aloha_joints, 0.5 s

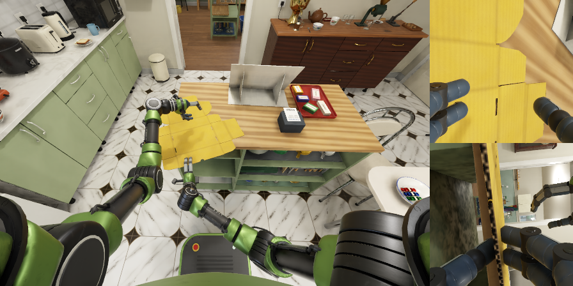R joints -57 3 86 -43 -59 63, 522 140 3, 99 12 0, 0 0 100, 0, tips 0 -9 145, 12 6 145, -12 6 146. L joints 6 35 68 75 -73 95, 770 116 115, 40 -52 -76, 20 -75 62, 58, tips 0 38 146, 12 -37 147, -12 -38 147. Torso joints 590. Base. Head 0 54. Camera 107 1 745, 58 0 -81, 0 -100 0
[0.108, 0.607, 1.179, 1.311, -1.273, 1.654, 0.46, 0.000, 0.038, 0.146, 0.012, -0.037, 0.147, -0.012, -0.038, 0.147, -0.993, 0.051, 1.500, -0.749, -1.038, 1.091, 0.00, 0.000, -0.009, 0.145, 0.012, 0.006, 0.145, -0.012, 0.006, 0.146, 0.590, 0.000, 0.000, 0.000, 0.001, 0.949]

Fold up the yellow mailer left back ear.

[0.270, 0.504, 1.409, 1.146, -1.367, 1.634, 0.26, 0.000, 0.025, 0.146, 0.012, -0.023, 0.147, -0.012, -0.024, 0.147, -0.993, 0.050, 1.501, -0.750, -1.042, 1.093, 0.00, 0.000, 0.004, 0.139, 0.012, -0.002, 0.142, -0.012, -0.004, 0.141, 0.590, 0.000, 0.000, 0.000, 0.001, 0.949]
